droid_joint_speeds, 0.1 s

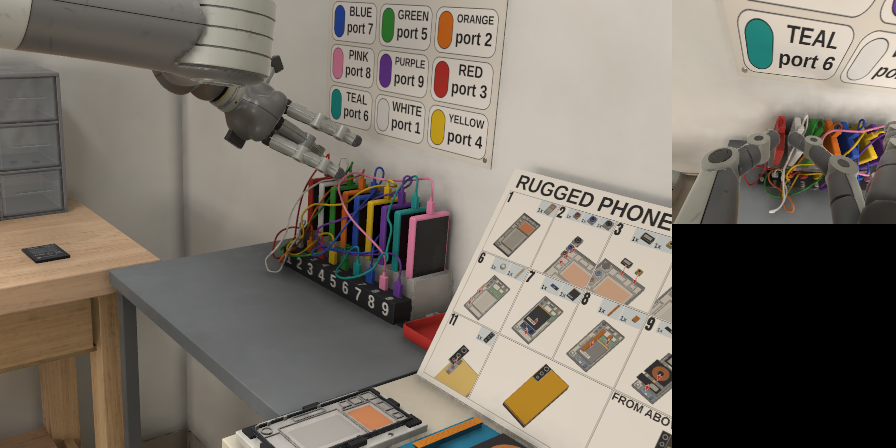R joints 48 96 80 103 53 -92 23, 800 -44 210, 75 -32 -57, -34 -94 8, 10, tips 0 -18 176, 30 124 157, 0 16 178, -30 125 157. Torso joints 914. Base. Camera -263 -810 473, 80 53 -29, 56 -83 4

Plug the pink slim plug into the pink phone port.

[-0.07, -0.02, -0.01, -0.19, -0.04, 0.16, -0.09, 0.95, 0.000, 0.000, 0.000, 0.000, 0.000, 0.000, 0.000, 0.000, 0.000, 0.000, 0.000, 0.000, 0.000, 0.000, 0.000, 0.00]
